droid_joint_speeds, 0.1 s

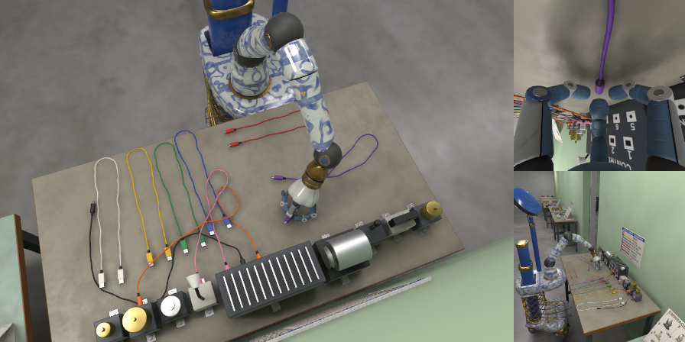R joints -3 31 4 99 -49 44 38, 608 -67 21, 30 -47 -83, 95 11 28, 28, tips 0 -23 133, 20 12 133, 18 -10 95. Torso joints 401. Base. Camera 857 -287 1086, -37 16 -92, 34 94 2

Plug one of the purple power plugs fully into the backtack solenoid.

[-0.02, 0.07, -0.04, 0.02, -0.06, -0.08, 0.08, 0.80, 0.000, 0.000, 0.000, 0.000, 0.000, 0.000, 0.000, 0.000, 0.000, 0.000, 0.000, 0.000, 0.00]
